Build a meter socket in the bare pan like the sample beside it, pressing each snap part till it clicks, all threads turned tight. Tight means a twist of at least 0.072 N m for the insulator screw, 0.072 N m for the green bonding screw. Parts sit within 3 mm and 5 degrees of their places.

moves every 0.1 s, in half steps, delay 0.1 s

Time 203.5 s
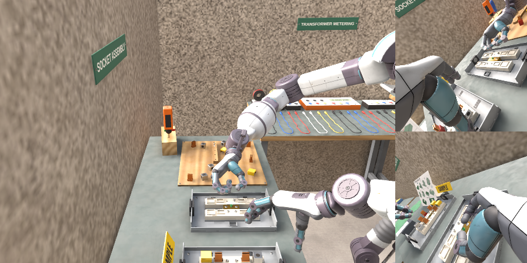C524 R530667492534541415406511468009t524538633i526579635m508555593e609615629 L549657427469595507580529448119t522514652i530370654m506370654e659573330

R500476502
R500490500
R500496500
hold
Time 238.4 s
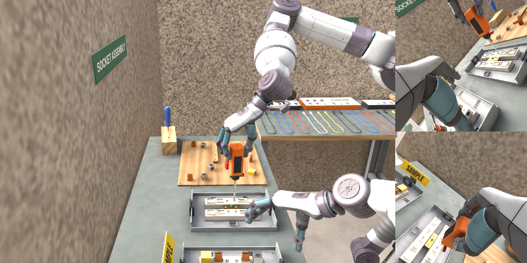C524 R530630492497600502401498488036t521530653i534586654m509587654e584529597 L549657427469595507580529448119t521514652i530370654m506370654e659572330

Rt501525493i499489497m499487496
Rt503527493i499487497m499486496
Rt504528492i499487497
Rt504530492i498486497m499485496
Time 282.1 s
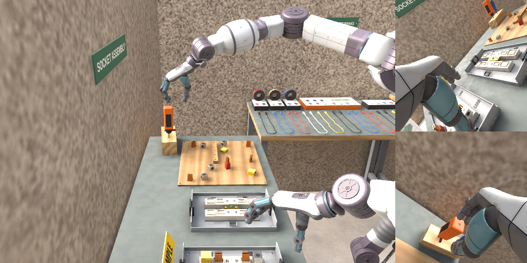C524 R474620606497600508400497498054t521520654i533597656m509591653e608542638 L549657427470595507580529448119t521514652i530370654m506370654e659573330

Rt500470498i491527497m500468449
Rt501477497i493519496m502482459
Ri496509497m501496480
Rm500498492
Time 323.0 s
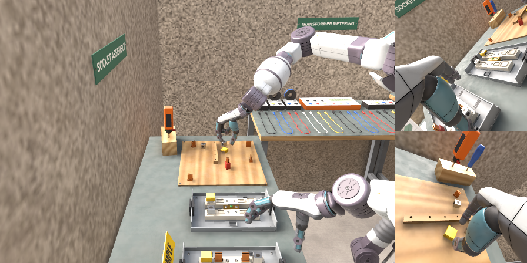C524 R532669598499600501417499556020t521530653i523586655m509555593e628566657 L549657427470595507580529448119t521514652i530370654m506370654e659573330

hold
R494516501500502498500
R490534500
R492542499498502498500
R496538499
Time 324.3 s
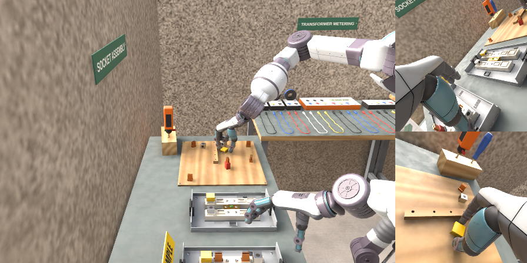C524 R531680598500600500418500557020t521530653i523586655m509555593e625571654 L549657427470595507580529448119t522514652i530370654m506370654e659573330

Rt500501500i500497499
Rt500505500i500494500
hold
Rt500504500i500496500
Rt500504500i501494500
Rt500499500i500498500
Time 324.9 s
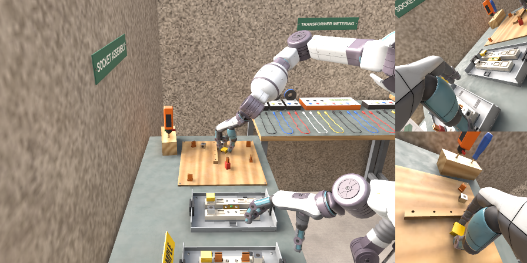C524 R531680598500600500418500557013t521534653i523581655m509555593e625571654 L549657427470595507580529448119t521514652i530370654m506370654e659573330

Rt501504499i501494498m500500499
Rt501510498i502490497m500499496
R500496500t501515496i502487496
R500478498500494500500m500500496
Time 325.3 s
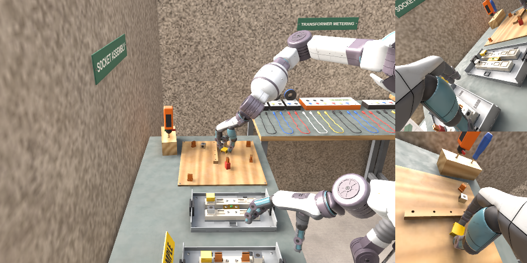C524 R531680598500600500418500557012t521534653i524578654m509555592e625571654 L549657427470595507580529448119t521514652i530370654m506370654e659573330

R499454494500486500500i502487496m500500496
R497438482500476500500t502513497m500500496e521468513
R494432469500466500500m500500496e516464507
R488442447500460500500m500500496e504468501
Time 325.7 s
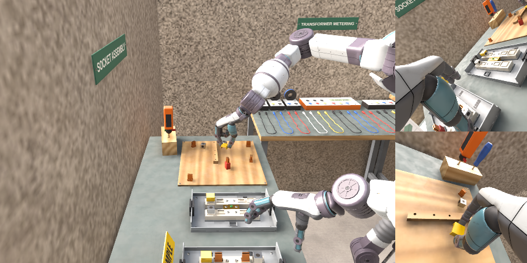C524 R531672597500600500413500550010t521536653i524578655m509554586e628567656 L549657427470595507580529448119t521514652i530370654m506370654e659573330

R486456433500460500500e491476494
R484476424500460500500m500500496e477484486
R483484420500460500500e470486481
R483492418498460500500e468488479
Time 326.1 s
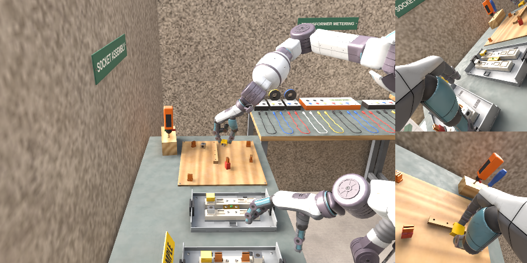C524 R528663582500600501402500521010t521535653i524578654m509554581e624561654 L549657427470595507580529448119t521514652i530370654m506370654e659573330

R485496417498460500500m500501498e463490474
R485500419500460500500e460492471
R483500418500460500500e457490467
R483502418498460498500e457490465
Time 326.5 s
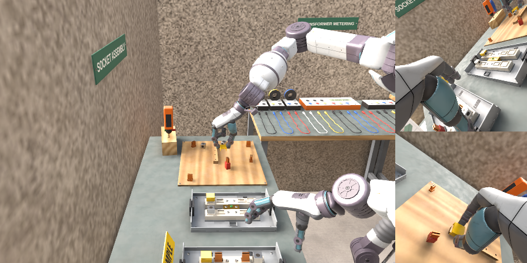C524 R524662566500600501400500493011t521535653i524578654m509555579e616559648 L549657427469595507580529448119t521514652i530370654m506370654e659573330

R483502418498460498500e454488461
R483500418500460500500e454486460
R485500417500460500500e453484456
R483498418498460500500e452478450
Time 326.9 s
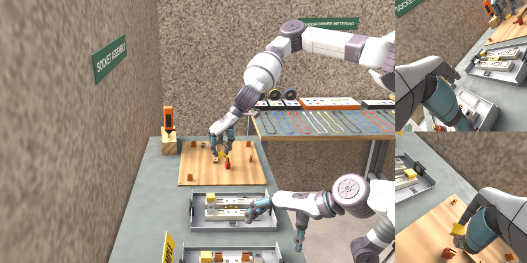C524 R521662549500600501406501466011t521535653i524578654m509555579e606556639 L549657427470595507580529448119t522514652i530370654m506370654e659573330

R483498418498460500500t503514497i501487497e452472446
R483500418498460500500e451484444
R483500418500460500500e457504451
R483498418500460500500
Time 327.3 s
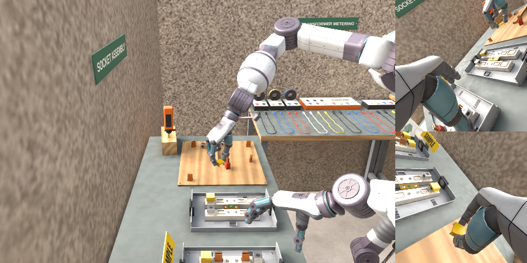C524 R518662533500600501419500441011t522536653i523579655m509555579e597553628 L549657427470595507580529448119t522514652i530370654m506370654e659573330

R485500417500460500500
R485500417498460500500
R485500417498460500500
R485502417500460500500
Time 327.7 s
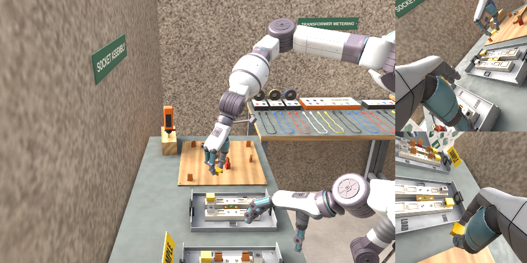C524 R515662519500600501435500424011t522536653i523579655m509555579e590554619 L549657427470595506580529448119t521514652i530370654m506370654e659573330

R483500418500460500500e466556449
R483500420500458500500e468560447
R483500420498458500500e469562443
R485502417498460500500
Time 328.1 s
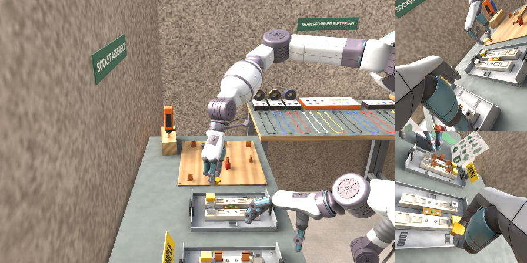C524 R511662500500600501463501407011t522536653i523579655m509555579e582568606 L549657427470595506580529448119t521514652i530370654m506370654e659573330

R485500417500460500500
R485502417500460500500
R486508421500462500500e472544412
R488520443500470502500
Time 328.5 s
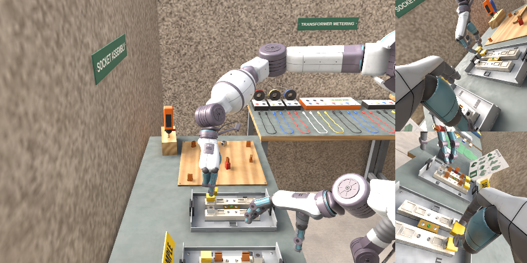C524 R508663484500600500490500401011t522536653i523579655m509555579e576579590 L549657427470595506580529448119t521514652i530370654m506370654e659573330

R492528469500480502500
R498528490
R499516496500496500500
R498504500
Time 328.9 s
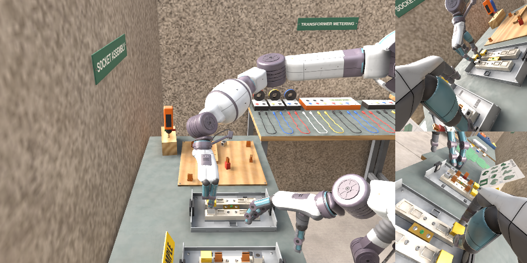C524 R507667478500600500502500400011t522536653i523579655m509555579e574583584 L549657427470595507580529448119t521514652i530370654m506370654e659573330

hold
hold
hold
hold
